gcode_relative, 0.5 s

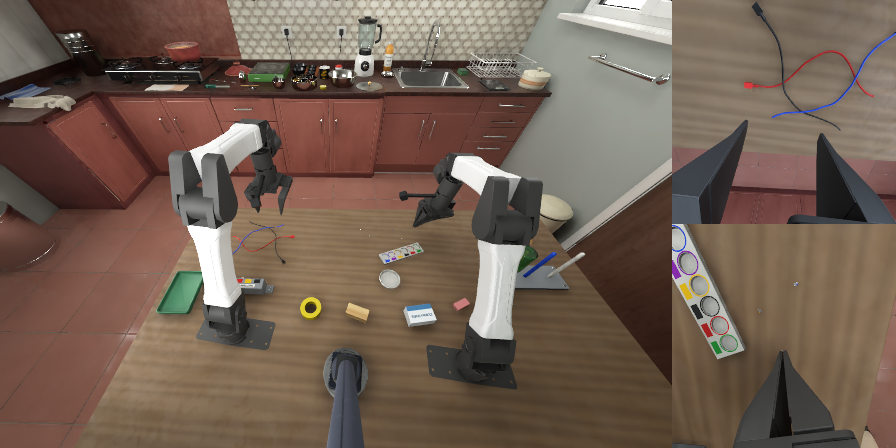R 473 -199 43, -9 14 -99, 95 31 -4, 2. L 398 296 121, -1 0 -100, 0 100 0, 75. Camera -83 11 643, 65 9 -75, 14 -99 0

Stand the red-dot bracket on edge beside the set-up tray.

T1 G91 G1 X-19.0 Y-3.9 Z-1.1 A15.9 B4.7 C-0.3 S0.0
